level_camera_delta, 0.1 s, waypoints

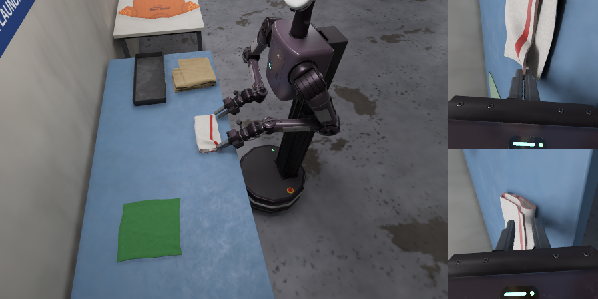R -37 1068 1067, -82 55 -15, 54 84 10, 27. L -25 1072 831, -87 47 -16, 46 88 9, 3. Base. Camera 1105, 0 80 60, 100 0 0

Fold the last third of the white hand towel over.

R496498500 L500500500500500499497 B500500500
